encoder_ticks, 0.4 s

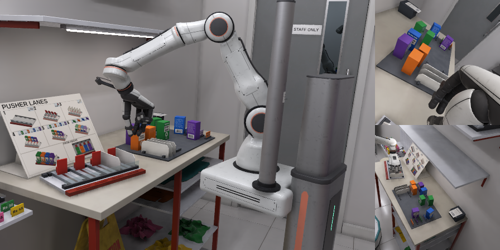R joints -30 22 97 -60 95 99, 562 152 149, 0 4 -100, 5 -100 -4, 13, tips 21 49 177, 34 83 178, 9 84 178, -14 57 93, -31 55 84. Torso joints 541. Base. Camera -509 1142 513, 61 -76 -22, -78 -63 5
1707,2301,3155,1367,3133,3179,13,21,49,177,34,83,178,9,84,178,-14,57,93,-31,55,84,541,0,0,2048

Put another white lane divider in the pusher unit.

1895,2209,3292,1445,2898,3086,13,21,50,177,34,84,178,9,84,178,-14,57,93,-30,55,84,541,0,0,2048
